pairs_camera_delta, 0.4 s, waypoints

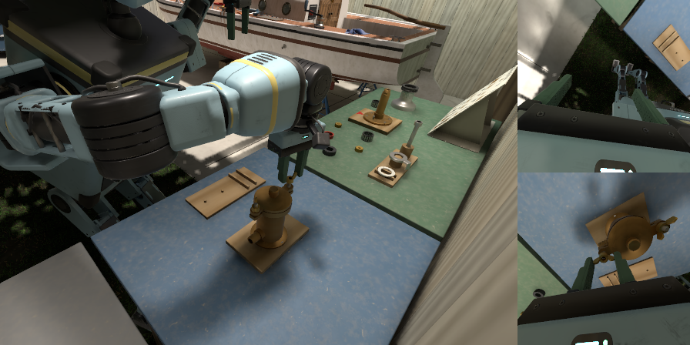R 72 2 613, -5 80 60, -84 29 -46, 37. L -66 -455 884, -5 80 60, -30 56 -77, 110. Base. Camera 536, 5 -80 -60

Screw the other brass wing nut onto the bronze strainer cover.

R: position x=-1 y=+11 z=+8 grip=-36 | L: position x=+0 y=+0 z=+0 | base forward=+0 left=+0 turn_left=+0.0
